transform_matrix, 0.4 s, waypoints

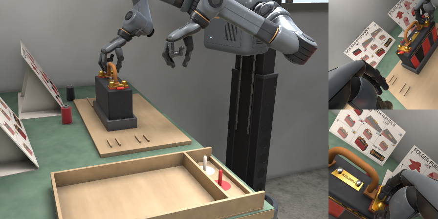R 622 -139 195, -1 1 -100, 95 -32 -1, 23, tips 17 27 124, 25 66 125, 6 66 125, -13 40 66. L 600 266 288, -1 1 -100, -82 57 1, 22, tips 17 -27 124, 25 -66 125, 6 -66 125, -13 -41 66. Base. Camera 1334 1163 519, -57 -76 -32, -80 60 1
right matrix: 0.323 0.946 -0.009 0.622 0.947 -0.323 0.006 -0.139 0.003 -0.011 -1.000 0.195; gripper: 0.023; thumb: 0.017 0.027 0.124; index: 0.025 0.066 0.125; middle: 0.006 0.066 0.125; ring: -0.013 0.040 0.066
left matrix: -0.572 -0.820 -0.008 0.600 -0.820 0.572 0.007 0.266 -0.001 0.011 -1.000 0.288; gripper: 0.022; thumb: 0.017 -0.027 0.124; index: 0.025 -0.066 0.125; middle: 0.006 -0.066 0.125; ring: -0.013 -0.041 0.066
base: 0.000 0.000 0.000

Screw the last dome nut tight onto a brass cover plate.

right matrix: 0.324 0.946 -0.009 0.623 0.946 -0.324 0.007 -0.138 0.003 -0.011 -1.000 0.191; gripper: 0.012; thumb: 0.017 0.033 0.124; index: 0.024 0.060 0.125; middle: 0.006 0.061 0.125; ring: -0.013 0.040 0.067
left matrix: -0.572 -0.820 -0.007 0.600 -0.821 0.572 0.008 0.266 -0.002 0.010 -1.000 0.288; gripper: 0.023; thumb: 0.016 -0.028 0.124; index: 0.025 -0.066 0.124; middle: 0.006 -0.067 0.125; ring: -0.013 -0.040 0.066
base: 0.000 0.000 -0.001
